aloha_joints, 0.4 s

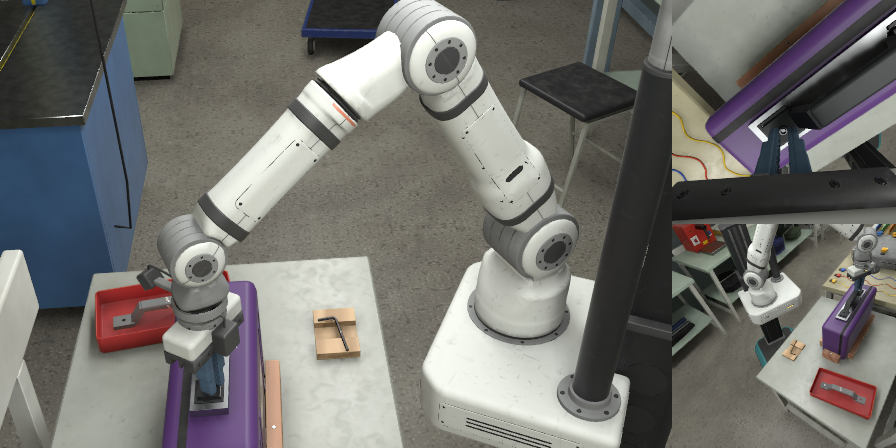R joints -49 25 103 0 52 -126, 401 392 972, 0 0 -100, -9 -100 0, 9. Torso joints 479. Base. Camera -68 1035 1793, 32 -74 -59, -92 -39 -2
[-0.855, 0.444, 1.792, 0.000, 0.909, -2.191, 0.08, 0.479, 0.000, 0.000, 0.000]

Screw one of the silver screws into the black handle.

[-0.857, 0.449, 1.782, 0.002, 0.915, -1.807, 0.00, 0.479, 0.000, 0.000, -0.001]
